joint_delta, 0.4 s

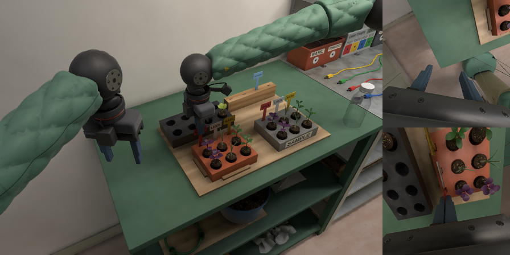R joints 112 12 -106 98 -70 76 -13, 694 162 119, 0 0 -100, -100 -7 0, 1. L joints 132 74 -112 125 110 -99 19, 567 402 236, 0 0 -100, -52 -86 0, 60. Torso joints 558. Camera 124 388 670, 71 -25 -66, -38 -92 -6

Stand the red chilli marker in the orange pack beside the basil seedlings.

R497501500502497495501512
